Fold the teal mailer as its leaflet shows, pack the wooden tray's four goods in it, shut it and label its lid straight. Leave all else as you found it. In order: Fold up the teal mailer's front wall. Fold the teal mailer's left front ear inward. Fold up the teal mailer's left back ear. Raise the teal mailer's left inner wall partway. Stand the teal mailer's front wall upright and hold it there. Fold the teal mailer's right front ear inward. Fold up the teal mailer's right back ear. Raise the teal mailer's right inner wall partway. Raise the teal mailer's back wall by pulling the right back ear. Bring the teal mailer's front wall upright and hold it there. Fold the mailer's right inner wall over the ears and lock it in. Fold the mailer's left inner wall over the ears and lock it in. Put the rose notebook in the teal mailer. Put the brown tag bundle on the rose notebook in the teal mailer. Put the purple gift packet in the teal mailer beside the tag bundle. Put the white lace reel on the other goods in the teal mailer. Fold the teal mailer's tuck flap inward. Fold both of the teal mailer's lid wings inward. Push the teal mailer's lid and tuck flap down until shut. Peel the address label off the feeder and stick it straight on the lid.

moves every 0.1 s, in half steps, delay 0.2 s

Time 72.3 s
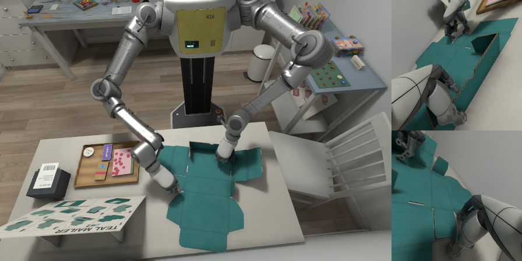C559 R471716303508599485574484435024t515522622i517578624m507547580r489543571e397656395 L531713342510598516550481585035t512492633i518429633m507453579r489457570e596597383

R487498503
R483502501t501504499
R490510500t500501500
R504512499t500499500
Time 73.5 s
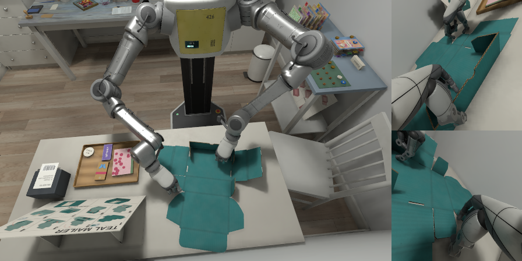C559 R471716303508599485574484435024t515522623i517578624m507547580r489543571e397656395 L531713342510598516550481585035t512492633i518429633m507453579r489457570e596597383

R510476500t501504499
R512474498
R514474499t501505499
R517474499t501505499
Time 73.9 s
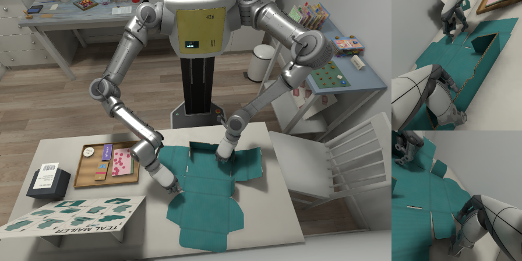C559 R472712303508599485575484435025t515521623i517578624m507547580r489543571e396655394 L531713342510598516550481585035t512492633i518429633m507453579r489457570e596597383

R519476498
R519482498t501506499
hold
Rt501506499
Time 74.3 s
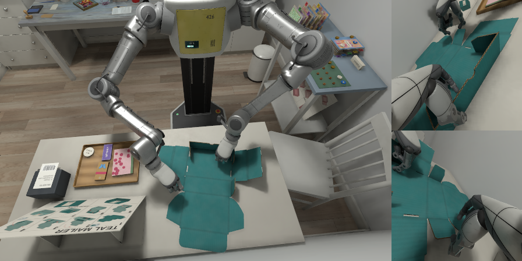C559 R474707303508599485574484435024t515522622i517578624m507547580r489543571e396653393 L531713342510598516550481585035t512492633i518428633m507453579r489457570e596597383

hold
hold
hold
R486516501t501506500
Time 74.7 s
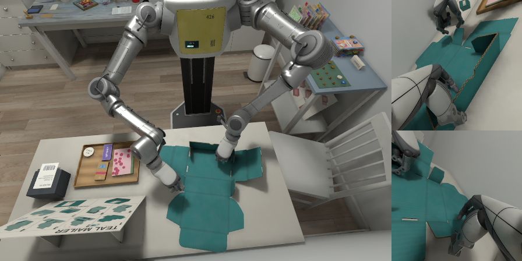C559 R475705303508599485574484435023t515523622i517578624m507547580r489543571e397653393 L531713342510598516550481585035t512492633i518428633m507453579r489457570e596597383

R468534503
R466552502
R477558501t500502500
R509540498t500497500
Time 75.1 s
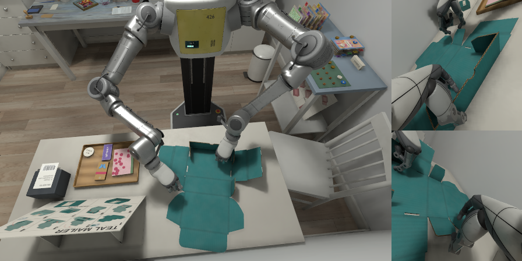C559 R472709303508599485574484435019t516527622i517578624m507547580r489543571e395653394 L531713342510598516550481585035t512492633i518428633m507453579r489457570e596597383

R533514496t499495501
R535490492500502500500
R526478491t500498500
R528464493
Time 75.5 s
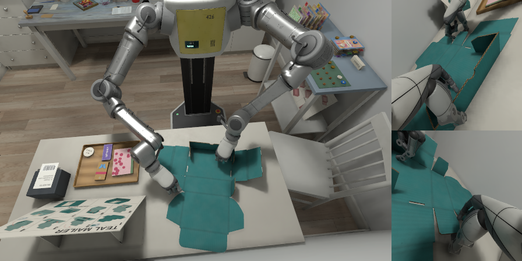C559 R472716303509599485574484435021t516525622i517578624m507547580r489543571e397657395 L531713342510598516550481585035t512492633i518428633m507453579r489457570e596597383

R536458494
R546462493
R555472494
R559484493
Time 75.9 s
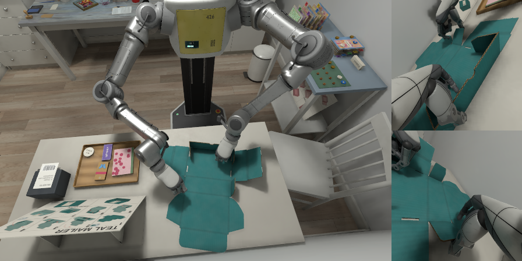C559 R479710301508599485574484435024t515522622i517578624m507547580r489543571e400656392 L531713342510598516550481585035t512492633i518428633m507453579r489457570e596597383

R558496491t501502500
R556508493
R555518494
R547530495t501503500
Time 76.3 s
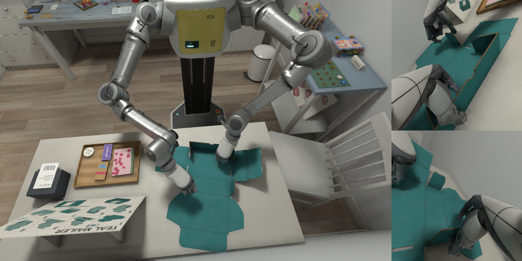C559 R491706300508599485574484435024t515522622i517578624m507547580r489543571e408656388 L531713342510598516550481585035t512492633i518428633m507453579r489457570e596597383

R537536495
R525536495
R513532497e519508498
R506520498
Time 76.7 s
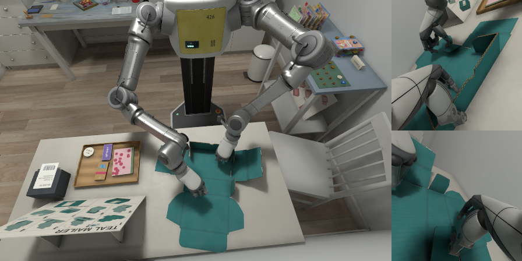C559 R501711299508599485574484435022t515524622i517578624m507547580r489543571e418660386 L531713342510598516550481584035t512492633i518428633m507453579r489457570e596597383

R500508500
R490488500t500500501
R476468502
R461456503
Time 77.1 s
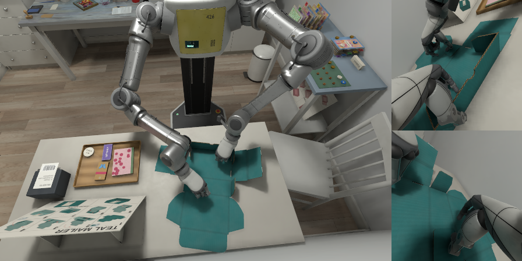C559 R502714299508599485574484435021t516525621i517578624m507547580r489543571e420660385 L531713342510598516550481585035t512492633i518428633m507453579r489457570e596597383

R453462505t500499500
R449472504
R445474506t500499500
R443456513
